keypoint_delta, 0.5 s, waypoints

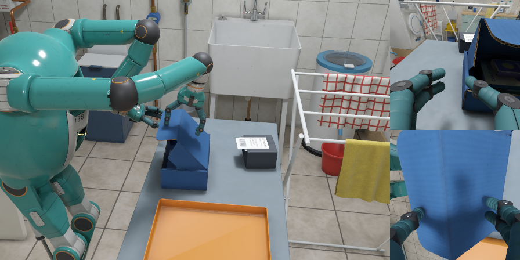R -29 717 1229, -25 97 2, 97 25 -6, 93, tips 0 -56 145, 12 54 147, -12 54 146. L -96 787 1380, 94 34 1, 0 1 -100, 30, tips 0 24 146, 12 -23 147, -12 -23 146. Base. Camera 902, 1 51 86, 100 -2 0

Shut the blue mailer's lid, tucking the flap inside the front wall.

R500499500496500501505502500t500501500i500500500m500500500 L511494540501510549483510538t500500500i500500500m500500500 B500500500
